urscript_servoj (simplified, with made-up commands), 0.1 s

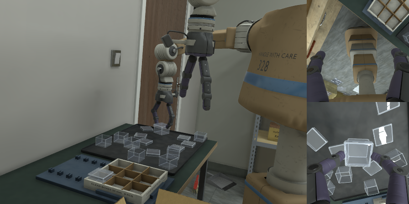R joints 89 83 -107 112 -74 -7 -2, 257 -494 101, -1 -1 -100, -49 87 0, 48, tips 0 -32 145, 0 32 146. L joints 123 -3 -101 91 -77 32 -86, 345 38 314, 0 0 -100, 0 -100 0, 126, tips 0 75 146, 0 -74 147. Torso joints 560. Base. Camera 600 659 422, -25 -95 -19, -97 24 8
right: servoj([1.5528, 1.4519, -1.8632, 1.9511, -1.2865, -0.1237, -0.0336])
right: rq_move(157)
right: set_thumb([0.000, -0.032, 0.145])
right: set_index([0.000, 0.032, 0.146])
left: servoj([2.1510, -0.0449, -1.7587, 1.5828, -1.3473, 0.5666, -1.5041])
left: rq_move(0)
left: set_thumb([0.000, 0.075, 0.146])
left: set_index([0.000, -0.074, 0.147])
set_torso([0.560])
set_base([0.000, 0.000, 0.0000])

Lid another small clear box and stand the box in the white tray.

right: servoj([1.5556, 1.4407, -1.8594, 1.9588, -1.2945, -0.1224, -0.0186])
right: rq_move(188)
right: set_thumb([0.000, -0.009, 0.138])
right: set_index([0.000, 0.001, 0.135])
left: servoj([2.1509, -0.0431, -1.7579, 1.5855, -1.3472, 0.5656, -1.5029])
set_base([0.000, 0.000, -0.0001])
